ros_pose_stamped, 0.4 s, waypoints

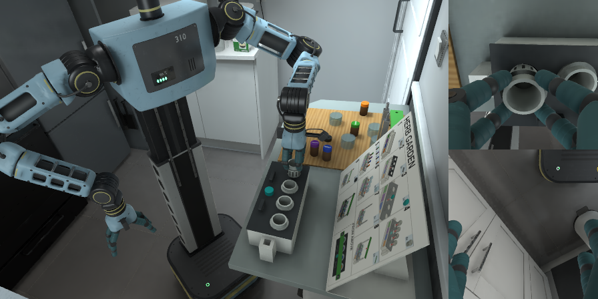R 212 -319 -6, 0 0 -100, 0 100 0, 112, tips 19 -66 131, 19 66 131, -19 66 131, -19 -66 131. L 410 185 119, 0 0 -100, 56 -83 0, 20, tips 19 18 130, 19 -18 131, -19 -19 131, -19 19 131. Base. Camera 906 -324 761, -68 38 -62, 57 81 -14
right_pose: {position: {x: 0.2118, y: -0.3195, z: -0.0055}, orientation: {x: 0.000, y: -1.000, z: -0.001, w: 0.001}}
right_gripper: {position: 0.1117}
right_thumb: {thumb_x: 0.0186, thumb_y: -0.0659, thumb_z: 0.1312}
right_index: {index_x: 0.0186, index_y: 0.0657, index_z: 0.1312}
right_middle: {middle_x: -0.0186, middle_y: 0.0657, middle_z: 0.1312}
right_ring: {ring_x: -0.0186, ring_y: -0.0657, ring_z: 0.1312}
left_pose: {position: {x: 0.4095, y: 0.1853, z: 0.1190}, orientation: {x: -0.956, y: -0.292, z: 0.002, w: 0.001}}
left_gripper: {position: 0.0204}
left_thumb: {thumb_x: 0.0195, thumb_y: 0.0183, thumb_z: 0.1305}
left_index: {index_x: 0.0186, index_y: -0.0183, index_z: 0.1310}
left_middle: {middle_x: -0.0186, middle_y: -0.0186, middle_z: 0.1310}
left_ring: {ring_x: -0.0186, ring_y: 0.0193, ring_z: 0.1309}
base: {forward: 0.0000, left: 0.0000, turn_left: 0.000}

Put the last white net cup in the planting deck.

right_pose: {position: {x: 0.2119, y: -0.3195, z: -0.0056}, orientation: {x: 0.000, y: -1.000, z: 0.000, w: 0.001}}
left_pose: {position: {x: 0.4098, y: 0.1852, z: 0.0909}, orientation: {x: -0.956, y: -0.292, z: 0.001, w: 0.001}}
left_gripper: {position: 0.0056}
left_thumb: {thumb_x: 0.0188, thumb_y: 0.0086, thumb_z: 0.1266}
left_index: {index_x: 0.0186, index_y: -0.0021, index_z: 0.1246}
left_middle: {middle_x: -0.0186, middle_y: -0.0026, middle_z: 0.1247}
left_ring: {ring_x: -0.0186, ring_y: 0.0030, ring_z: 0.1246}
